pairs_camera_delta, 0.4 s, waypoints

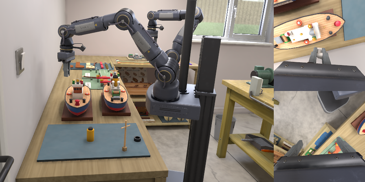R 101 -330 1988, -6 96 28, -57 19 -80, 110. L -374 -92 1426, -6 96 28, -16 27 -95, 14. Base. Camera 563, 6 -96 -28

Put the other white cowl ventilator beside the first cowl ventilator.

R: position x=+0 y=+0 z=-1 rotation rx=+0.1 ry=-0.5 rz=-0.6 | L: position x=+9 y=-18 z=+99 rotation rx=+1.3 ry=-16.2 rz=-5.1 grip=-14 | base forward=+0 left=+0 turn_left=+0.0
